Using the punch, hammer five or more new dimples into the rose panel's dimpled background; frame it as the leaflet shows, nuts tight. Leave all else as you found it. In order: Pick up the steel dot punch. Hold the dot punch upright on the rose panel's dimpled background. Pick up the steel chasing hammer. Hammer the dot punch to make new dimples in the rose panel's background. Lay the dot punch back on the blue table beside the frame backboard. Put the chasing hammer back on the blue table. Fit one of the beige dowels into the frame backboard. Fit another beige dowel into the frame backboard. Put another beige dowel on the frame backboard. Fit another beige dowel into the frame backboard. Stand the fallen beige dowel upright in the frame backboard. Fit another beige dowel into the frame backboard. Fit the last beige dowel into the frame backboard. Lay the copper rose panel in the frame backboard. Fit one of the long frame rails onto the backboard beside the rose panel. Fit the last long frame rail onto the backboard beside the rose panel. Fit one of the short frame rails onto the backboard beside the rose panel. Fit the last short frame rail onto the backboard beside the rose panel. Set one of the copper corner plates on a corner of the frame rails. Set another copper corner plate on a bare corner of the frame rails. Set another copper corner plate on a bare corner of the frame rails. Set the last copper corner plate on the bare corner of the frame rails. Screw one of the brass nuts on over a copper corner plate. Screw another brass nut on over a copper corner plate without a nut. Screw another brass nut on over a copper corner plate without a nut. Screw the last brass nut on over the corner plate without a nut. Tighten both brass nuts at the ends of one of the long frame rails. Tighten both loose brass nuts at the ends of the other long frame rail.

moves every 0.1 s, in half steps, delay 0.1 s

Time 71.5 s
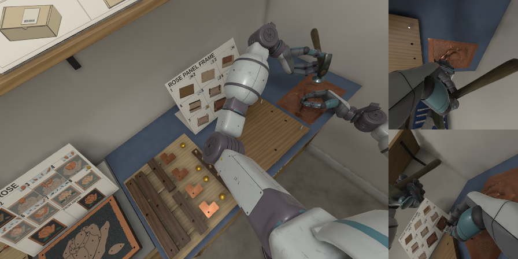C558 R605683387400500503503503600004t522545653i530570655m506570655e705682255 L604636401598495481496400508017t521459653i530424655m506421654e502647315

hold
hold
L501576502
L501712502
L500666497
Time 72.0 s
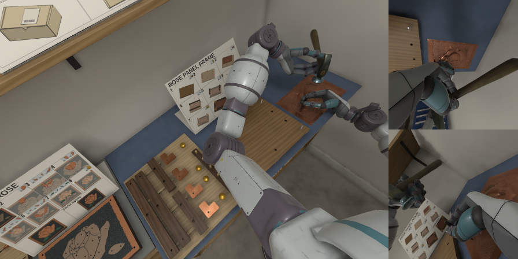C558 R605683387400500503503503600004t522546653i530570655m506570655e705682255 L605648401598495481497400507016t521460653i530424655m506422654e504654310

L500416500e487474517
R500494497500500500500 L505284496t500468486i500525490m500510496e475426548
R505488489 L514368475502500503500t500482492i500518493m500503500
R508494484 L519478471i499518493
R513496488 Lt501482492
